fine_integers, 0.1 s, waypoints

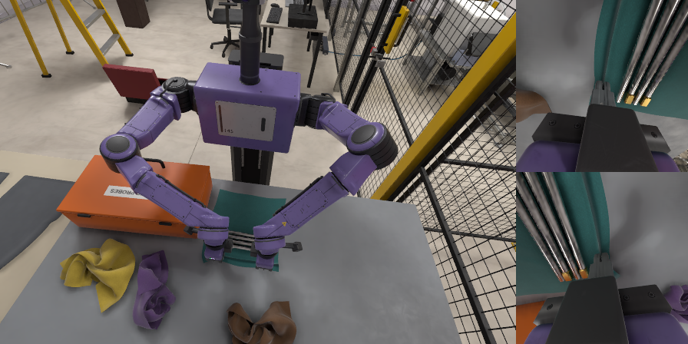R 496 -24 863, 1 0 -100, 100 -1 1, 2. L 498 126 863, 0 0 -100, -100 1 0, 2. Base. Camera 754 105 1657, -62 -5 -78, -13 99 4
49621,-2359,86320,22302,22030,43,182,49771,12610,86316,-22022,22344,-37,170,0,0,0

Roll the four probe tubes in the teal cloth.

49563,-2395,87017,22327,22136,-4,50,49641,12634,87110,-22040,22412,-25,0,-10,-1,-5
